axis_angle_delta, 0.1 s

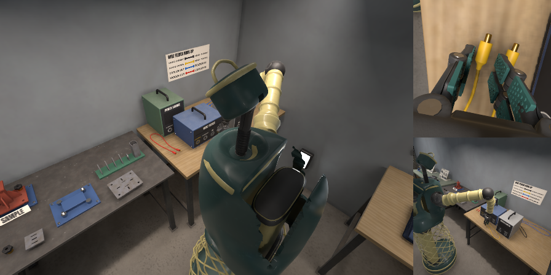R 540 -534 36, 4 16 -99, 96 -29 0, 32. Base. Camera -215 487 1124, 51 -57 -64, -74 -68 1

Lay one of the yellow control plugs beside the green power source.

position: 0.0 -0.1 -0.4; rotation: 0.12 -0.91 -0.41 0.1; gripper: 3.3
base: 0.0 0.0 0.0
